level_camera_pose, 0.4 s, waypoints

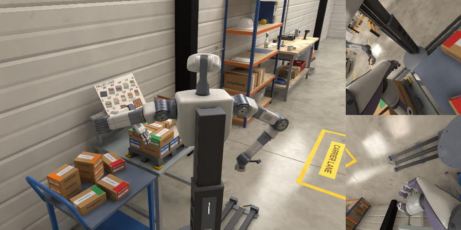R 487 1151 1713, 14 17 98, -2 99 -17, 15, tips 15 32 124, 24 62 125, 7 62 125, -10 40 66, -21 39 60. L -241 956 1692, -6 98 17, -76 -15 63, 96, tips 15 28 114, 21 -121 114, 4 -122 116, -12 -122 112, -29 -119 91. Base. Camera 1202, 0 41 91, 100 1 0
R622788678514517598498599483015t500500500i500500500m500500500r500500500l500500500 L440739673494598517424485563096t500500500i500500500m500500500r500500500l500500500 B500500500

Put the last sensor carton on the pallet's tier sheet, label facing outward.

Rt500500501 L416756649498599514426489566096t500500501i500500499l500500501
